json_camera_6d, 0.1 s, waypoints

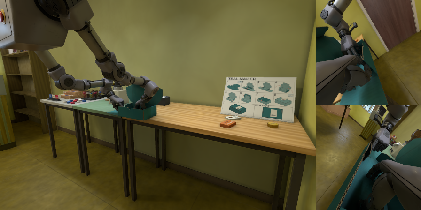R -120 70 1165, 4 97 25, -77 -13 63, 64, tips 15 9 124, 24 87 125, 5 88 125, -14 88 122, -37 89 109. L -295 58 1234, 13 98 16, -89 5 45, 0, tips 32 -78 95, 26 -111 122, 5 -40 64, -11 -37 58, -27 -36 55. Base. Camera 1110, -2 -98 -21
{"right": {"position": [-0.120, 0.070, 1.165], "rotation": [-0.639, 0.215, -0.738, -0.768, -0.128, 0.628], "gripper": 0.064, "thumb": [0.015, 0.009, 0.124], "index": [0.024, 0.087, 0.125], "middle": [0.005, 0.088, 0.125], "ring": [-0.014, 0.088, 0.122], "little": [-0.037, 0.089, 0.109]}, "left": {"position": [-0.295, 0.058, 1.234], "rotation": [-0.437, 0.199, -0.877, -0.890, 0.046, 0.454], "gripper": 0.000, "thumb": [0.032, -0.078, 0.095], "index": [0.026, -0.111, 0.122], "middle": [0.005, -0.040, 0.064], "ring": [-0.011, -0.037, 0.058], "little": [-0.027, -0.036, 0.055]}, "base": [0.000, 0.000, 0.000]}

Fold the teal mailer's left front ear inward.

{"right": {"position": [-0.123, 0.085, 1.160], "rotation": [-0.634, 0.211, -0.744, -0.772, -0.115, 0.625], "gripper": 0.065, "thumb": [0.015, 0.008, 0.124], "index": [0.024, 0.087, 0.126], "middle": [0.005, 0.088, 0.125], "ring": [-0.014, 0.088, 0.122], "little": [-0.037, 0.088, 0.109]}, "left": {"position": [-0.310, 0.060, 1.248], "rotation": [-0.334, 0.206, -0.920, -0.927, 0.106, 0.360], "gripper": 0.000, "thumb": [0.033, -0.078, 0.095], "index": [0.027, -0.110, 0.122], "middle": [0.005, -0.040, 0.064], "ring": [-0.011, -0.037, 0.058], "little": [-0.026, -0.036, 0.055]}, "base": [0.000, 0.000, 0.000]}
